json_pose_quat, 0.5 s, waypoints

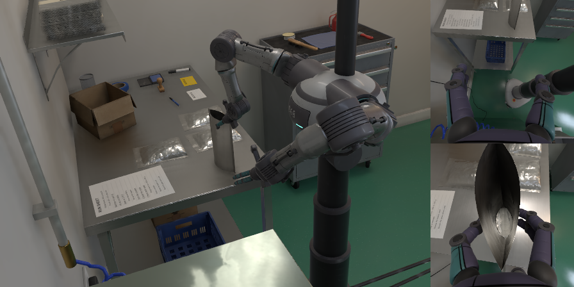R 187 -460 1093, 13 -69 -71, -98 -19 0, 38, tips 0 -26 96, 8 24 97, -8 24 97. L 272 52 1217, -1 -77 -64, -100 2 -1, 83, tips 0 50 96, 8 -49 97, -8 -49 97. Camera 605 946 1900, -22 -83 -52, -94 31 -10
{"right": {"position": [0.187, -0.460, 1.093], "rotation": [0.243, 0.713, -0.589, 0.292], "gripper": 0.038, "thumb": [0.000, -0.026, 0.096], "index": [0.008, 0.024, 0.097], "middle": [-0.008, 0.024, 0.097]}, "left": {"position": [0.272, 0.052, 1.217], "rotation": [0.300, 0.631, -0.648, 0.302], "gripper": 0.083, "thumb": [0.000, 0.050, 0.096], "index": [0.008, -0.049, 0.097], "middle": [-0.008, -0.049, 0.097]}}

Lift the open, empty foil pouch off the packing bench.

{"right": {"gripper": 0.021, "thumb": [0.000, -0.017, 0.096], "index": [0.008, 0.014, 0.097], "middle": [-0.008, 0.014, 0.097]}}
